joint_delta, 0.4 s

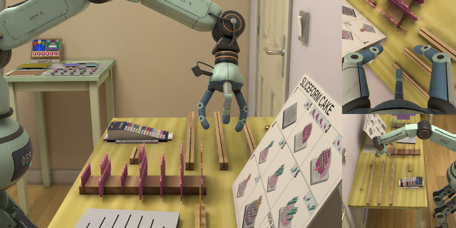R joints 1 48 60 -31 70 -81, 612 -134 118, -7 -49 -87, -7 87 -49, 77, tips 0 -47 147, 39 23 147, -40 23 147. Torso joints 258. Base. Camera 543 -1264 463, -5 96 -27, 100 5 -2

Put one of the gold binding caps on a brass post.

R474547450453478482486t500505499i496497499m504497499 B500500500
